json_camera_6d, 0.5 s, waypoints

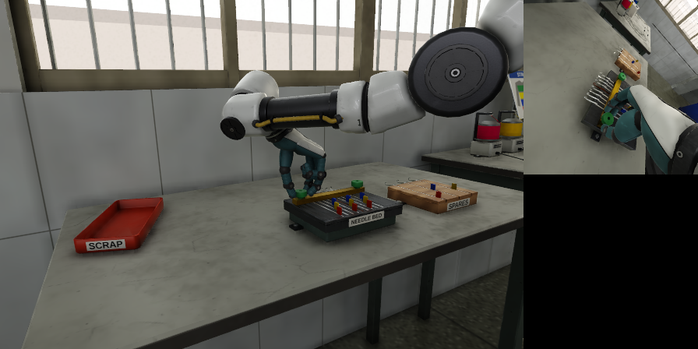R 82 32 677, 4 97 23, 90 -14 42, 24, tips 15 27 124, 24 65 126, 6 66 125, -10 40 66, -21 39 59. Base. Camera 267, -4 -97 -23
{"arm": {"position": [0.082, 0.032, 0.677], "rotation": [-0.442, -0.193, 0.876, 0.896, -0.137, 0.423], "gripper": 0.024, "thumb": [0.015, 0.027, 0.124], "index": [0.024, 0.065, 0.126], "middle": [0.006, 0.066, 0.125], "ring": [-0.010, 0.040, 0.066], "little": [-0.021, 0.039, 0.059]}, "base": [0.000, 0.000, 0.000]}

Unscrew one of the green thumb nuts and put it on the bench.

{"arm": {"position": [0.082, 0.032, 0.677], "rotation": [-0.508, -0.180, 0.843, 0.861, -0.148, 0.487], "gripper": 0.004, "thumb": [0.016, 0.041, 0.121], "index": [0.023, 0.055, 0.123], "middle": [0.006, 0.058, 0.123], "ring": [-0.010, 0.040, 0.063], "little": [-0.020, 0.039, 0.056]}, "base": [0.000, 0.000, 0.000]}
